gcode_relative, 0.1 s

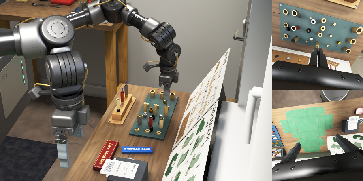R 458 -425 383, 0 0 -100, 0 100 0, 110. L 634 316 102, 0 -1 -100, 12 99 -1, 5. Base. Camera 726 -1231 1022, -12 86 -50, 99 14 1

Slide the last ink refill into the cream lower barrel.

T2 G91 G1 X0.1 Y-0.3 Z5.0 A0.0 B0.0 C0.0 S0.0
